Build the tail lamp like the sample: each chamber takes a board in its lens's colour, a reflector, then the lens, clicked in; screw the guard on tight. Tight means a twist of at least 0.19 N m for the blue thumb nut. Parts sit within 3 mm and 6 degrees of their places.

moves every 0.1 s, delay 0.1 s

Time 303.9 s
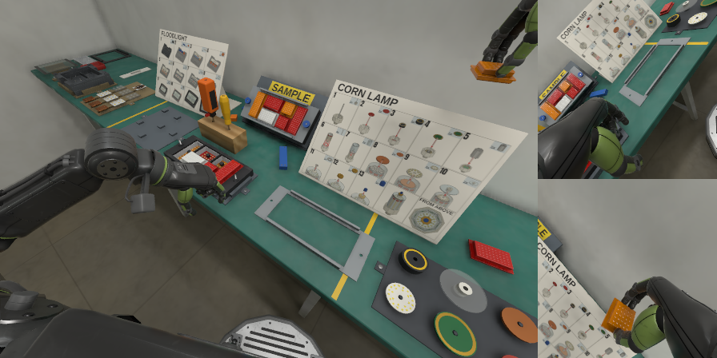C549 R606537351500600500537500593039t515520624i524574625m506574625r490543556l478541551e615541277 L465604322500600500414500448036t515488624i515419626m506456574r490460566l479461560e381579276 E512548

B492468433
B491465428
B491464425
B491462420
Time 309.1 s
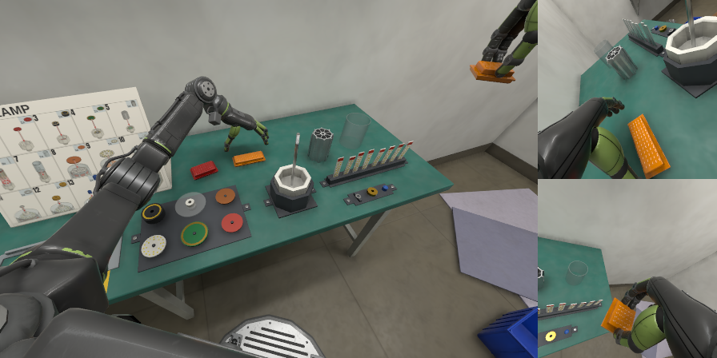C549 R605537351500600500537500593039t515520624i524574625m506574625r490543556l478541551e614541277 L482614390501600499405501470096t515522618i521385619m504384620r487384616l472387596e431582318 E512548

L499502499501500500500
hold
L499499499
hold
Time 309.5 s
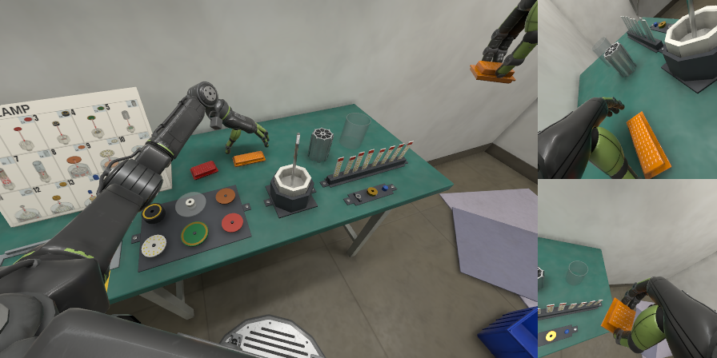C549 R605537351500600500537500593039t515520624i524574625m506574625r490543556l478541551e614541277 L482617391501600500405501470096t515522618i521385619m504384620r487384616l472387596e432583318 E512548

hold
L498498499
hold
hold
hold
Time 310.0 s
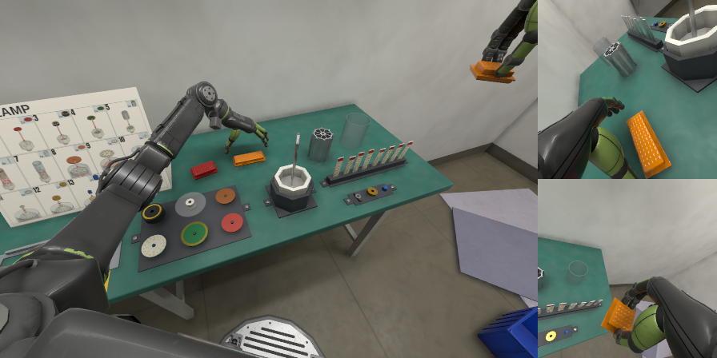C549 R605537351500600500537500593039t515520624i524574625m506574625r490543556l478541551e614541277 L482617391501600500405501470096t515522618i521385619m504384620r487384616l472387596e431583318 E512548

L501509495t500498500i500501500m500501500r500503502l500503502
L501518491t500493503i500504502m500503501
L500518491t500497501i500502501m500501500
L501511494t500492503i500504502m500503501
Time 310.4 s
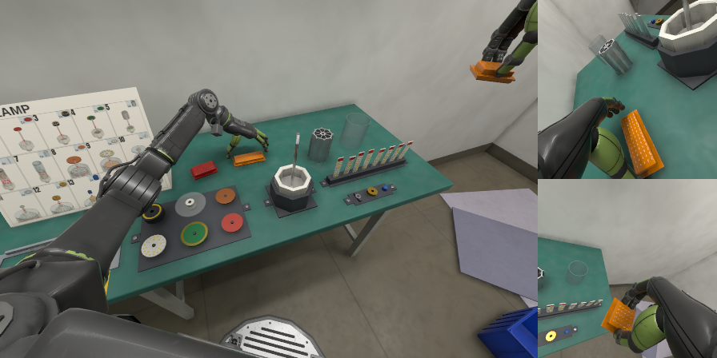C549 R605537351500600500537500593039t515520624i524574625m506574625r490543556l478541551e614541277 L482622389501600500405501470096t515518619i521387620m504386621r488386618l472390598e430586317 E512548

L501505496t500486504i500507503m500504501
Lt500485504i500508503m500505501
Lt500508498i500497499m500498500
Lt500513496i500494498m500497500
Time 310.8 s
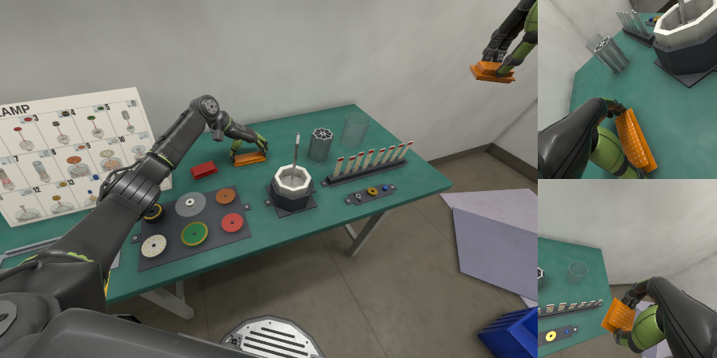C549 R605537351500600500537500593039t515520624i524574625m506574625r490543556l478541551e614541277 L482624388501600500405501470096t515507623i521393622m504390621r488386618l472390598e430588315 E512548

R499500499 Lm500502503r500506503l500506504
R500508499 Lt500504499i500499500m500511504r500512504l500510507
R501518500 Lt500501500m500512503r500511503l500510506
R503528501 Lt500497501i500503501m500499500r500503501l500502501
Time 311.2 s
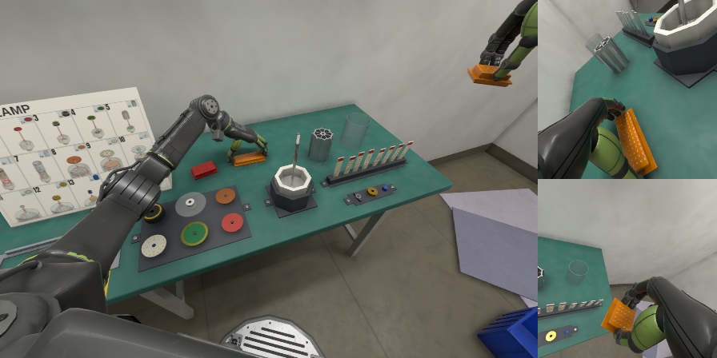C549 R605540351500600500537500593039t515520624i524574625m506574625r490543556l478541551e615542277 L483624388501600500405501470096t515519619i521388621m504394625r488395621l472397603e430588315 E512548

R503534502 Lt500490503i500506503m500498500
R503531501 Lt500482505i500511504m500502501r500501500l500499500
R501524501 Lt500482504i500511503r500502500
R500512500 L499499499t500487503i500508502m500505501
